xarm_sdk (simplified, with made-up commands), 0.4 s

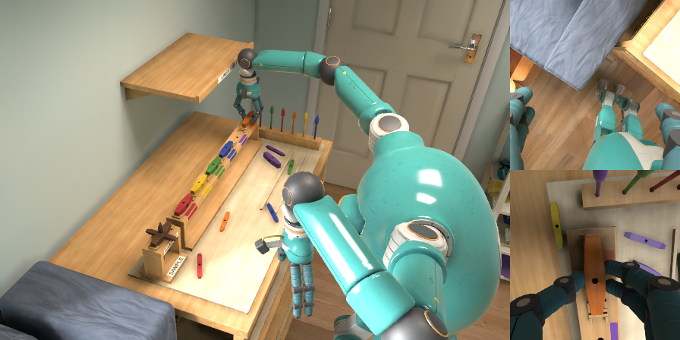R 495 -609 149, -4 -7 -100, -96 27 2, 17, tips 0 -17 145, 12 16 146, -12 17 147. L 301 300 292, 0 0 -100, 34 -94 0, 126, tips 0 75 145, 12 -74 147, -12 -74 147. Base. Camera 334 991 1063, 6 -81 -59, -99 -11 4
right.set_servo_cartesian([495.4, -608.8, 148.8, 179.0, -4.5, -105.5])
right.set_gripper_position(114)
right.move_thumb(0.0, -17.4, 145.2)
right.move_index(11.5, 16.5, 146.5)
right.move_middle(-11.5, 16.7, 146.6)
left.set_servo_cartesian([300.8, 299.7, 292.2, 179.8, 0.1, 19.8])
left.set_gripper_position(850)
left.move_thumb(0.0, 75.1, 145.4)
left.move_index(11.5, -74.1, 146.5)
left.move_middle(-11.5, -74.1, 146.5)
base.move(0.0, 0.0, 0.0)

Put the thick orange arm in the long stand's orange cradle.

right.set_servo_cartesian([498.3, -603.9, 143.7, 178.8, -0.6, -103.3])
right.set_gripper_position(14)
right.move_thumb(0.0, -5.1, 140.9)
right.move_index(11.5, 6.1, 143.0)
right.move_middle(-11.5, 6.9, 143.5)
left.set_servo_cartesian([300.6, 299.7, 292.3, 179.8, 0.1, 19.8])
base.move(-0.1, -0.1, 0.0)
